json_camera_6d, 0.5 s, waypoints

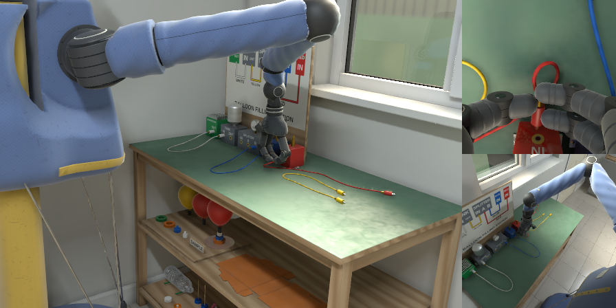R 158 28 1804, 3 94 33, -56 -26 79, 0, tips 0 -14 160, 15 5 159, -15 13 161. Base. Camera 571, 4 -96 -29
{"arm": {"position": [0.158, 0.028, 1.804], "rotation": [-0.826, 0.213, -0.522, -0.562, -0.257, 0.786], "gripper": 0.000, "thumb": [0.000, -0.014, 0.160], "index": [0.015, 0.005, 0.159], "middle": [-0.015, 0.013, 0.161]}, "base": [0.000, 0.000, 0.000]}

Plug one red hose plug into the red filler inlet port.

{"arm": {"position": [0.168, 0.024, 1.808], "rotation": [-0.762, 0.230, -0.605, -0.647, -0.243, 0.723], "gripper": 0.000, "thumb": [0.000, 0.003, 0.148], "index": [0.015, -0.004, 0.153], "middle": [-0.015, -0.002, 0.153]}, "base": [0.000, 0.000, 0.000]}
